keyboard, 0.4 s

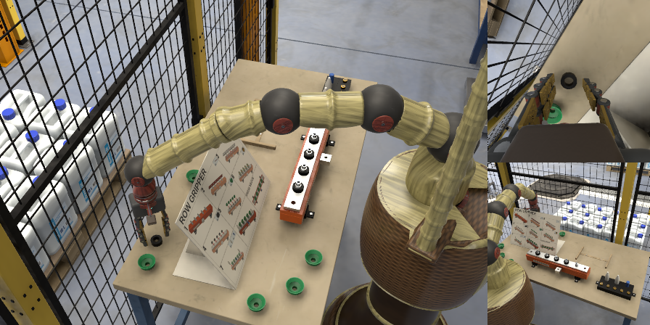R -297 1274 931, 0 100 0, 94 0 34, 55. Base. Camera 2136, -2 72 69, 100 2 0

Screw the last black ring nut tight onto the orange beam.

> f15 q1
